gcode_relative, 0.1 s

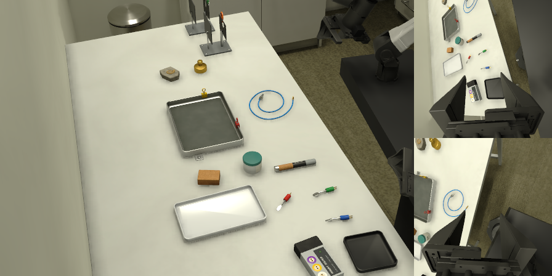R 222 -402 189, 36 -22 -91, -92 -28 -29, 75. L 246 238 233, 37 -57 -74, -89 3 -46, 75. Camera 746 1089 1112, -6 -76 -65, -99 13 -6

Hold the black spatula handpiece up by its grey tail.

T1 G91 G1 X0.0 Y0.0 Z0.0 A0.0 B0.0 C0.0 S68.5
T2 G91 G1 X0.0 Y0.0 Z0.0 A0.0 B0.0 C0.0 S59.8
